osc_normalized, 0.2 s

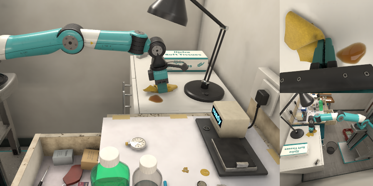R 922 -102 817, 20 -1 -98, -4 -100 0, 2. Camera 759 -980 1318, 7 86 -51, 100 -6 3

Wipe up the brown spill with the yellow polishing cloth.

[-0.004, -0.082, -0.002, 0.000, 0.000, 0.000, 0.96]
